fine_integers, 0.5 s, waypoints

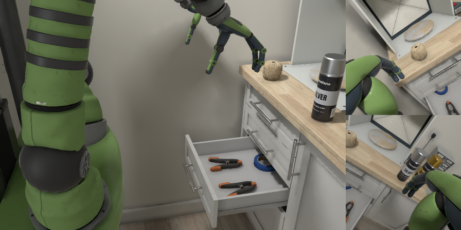R 516 69 631, 0 0 -100, 100 0 0, 118, tips 15 -28 141, 23 110 144, 6 110 144. L 559 519 591, 6 0 -100, -100 3 -6, 118, tips 15 27 141, 23 -110 144, 6 -110 144. Camera 184 -782 958, 16 87 -47, 98 -19 -1
51633,6909,63076,22217,22210,-32,11810,1507,-2774,14082,2316,11015,14384,617,11042,14376,55931,51948,59148,-21635,22198,-679,11810,1512,2748,14094,2314,-11018,14383,608,-11028,14370

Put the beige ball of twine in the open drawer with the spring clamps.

51619,6913,63080,22220,22211,-21,11810,1507,-2774,14083,2316,11015,14384,617,11042,14376,75936,44198,57038,-20743,22104,-1706,11810,1511,2746,14094,2315,-11016,14384,607,-11026,14371
